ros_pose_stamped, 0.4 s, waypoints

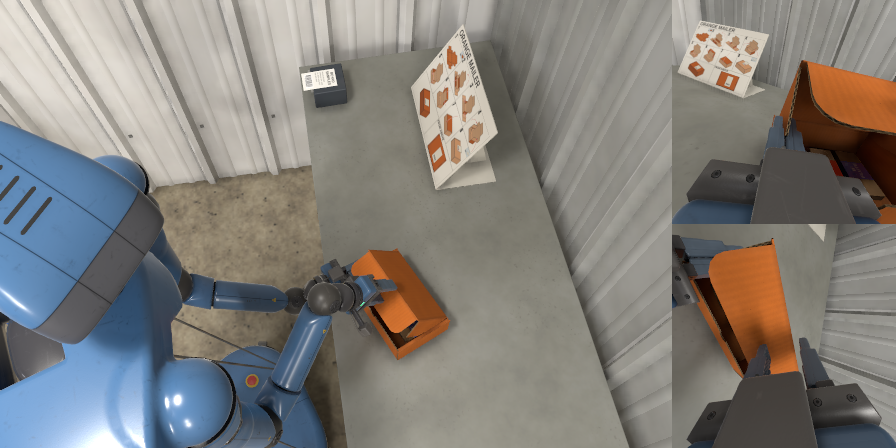R 522 -27 998, 71 3 -71, 71 3 71, 43. L 541 100 900, 100 3 -2, 3 -100 3, 6. Base. Camera 244 -510 2404, 16 45 -88, 89 -45 -6
right_pose: {position: {x: 0.5221, y: -0.0273, z: 0.9976}, orientation: {x: 0.637, y: 0.669, z: 0.277, w: 0.265}}
right_gripper: {position: 0.0430}
left_pose: {position: {x: 0.5407, y: 0.1001, z: 0.8998}, orientation: {x: -0.714, y: -0.021, z: -0.700, w: 0.002}}
left_gripper: {position: 0.0061}
base: {forward: 0.0000, left: 0.0000, turn_left: 0.000}

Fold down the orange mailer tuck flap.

right_pose: {position: {x: 0.5379, y: -0.0263, z: 0.9785}, orientation: {x: 0.659, y: 0.686, z: 0.224, w: 0.213}}
right_gripper: {position: 0.0432}
left_pose: {position: {x: 0.5402, y: 0.0996, z: 0.9000}, orientation: {x: -0.714, y: -0.019, z: -0.700, w: 0.000}}
left_gripper: {position: 0.0000}
base: {forward: -0.0001, left: 0.0000, turn_left: 0.000}
